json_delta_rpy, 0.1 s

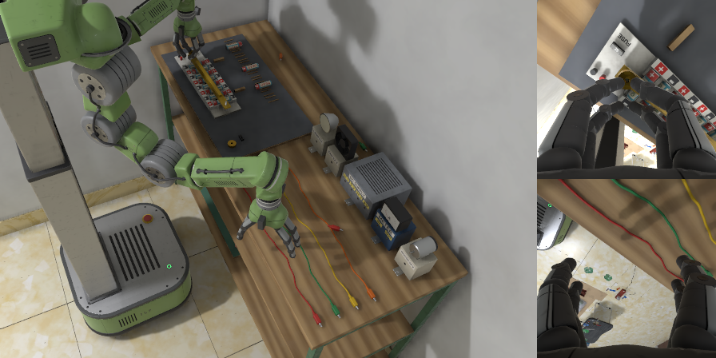R 329 -541 91, 1 -11 -99, 63 -77 9, 126, tips 18 -74 147, 18 74 147, -18 74 147, -18 -74 147. L 442 280 75, 1 2 -100, 64 -77 -1, 7, tips 18 12 147, 18 -11 146, -18 -11 146, -18 12 147. Base. Camera -49 -1109 1206, 33 52 -78, 88 -47 6

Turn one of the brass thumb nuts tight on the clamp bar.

{"left": {"position": {"x": -0.5, "y": 3.7, "z": 0.8}, "rotation": {"roll": 0.2, "pitch": 0.2, "yaw": -13.0}, "grip": 0.06}}
